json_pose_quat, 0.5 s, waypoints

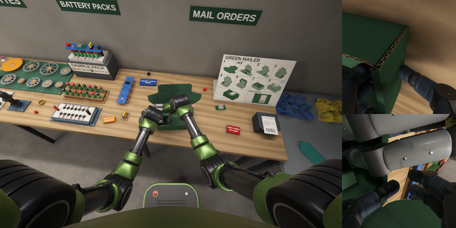R 575 90 87, 23 79 -57, -21 61 77, 11, tips 0 -8 141, 12 20 146, -12 21 147. L 526 86 34, 36 -30 -88, -1 95 -33, 5, tips 0 6 144, 12 -15 145, -12 -17 145. Base. Head 0 60. Camera 90 0 879, 50 0 -87, 0 -100 0
{"right": {"position": [0.575, 0.090, 0.087], "rotation": [0.150, -0.042, 0.885, 0.440], "gripper": 0.011, "thumb": [0.000, -0.008, 0.141], "index": [0.012, 0.020, 0.146], "middle": [-0.012, 0.021, 0.147]}, "left": {"position": [0.526, 0.086, 0.034], "rotation": [0.181, -0.034, 0.969, -0.162], "gripper": 0.005, "thumb": [0.000, 0.006, 0.144], "index": [0.012, -0.015, 0.145], "middle": [-0.012, -0.017, 0.145]}, "base": [0.000, 0.000, 0.000], "head": [0.001, 1.050]}

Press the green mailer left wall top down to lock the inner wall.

{"right": {"position": [0.570, 0.100, 0.105], "rotation": [0.136, -0.037, 0.887, 0.439], "gripper": 0.057, "thumb": [0.000, -0.054, 0.148], "index": [0.012, 0.021, 0.147], "middle": [-0.012, 0.020, 0.147]}, "left": {"position": [0.525, 0.085, 0.026], "rotation": [0.172, -0.035, 0.971, -0.162], "gripper": 0.000, "thumb": [0.000, -0.002, 0.141], "index": [0.012, -0.007, 0.142], "middle": [-0.012, -0.003, 0.138]}}
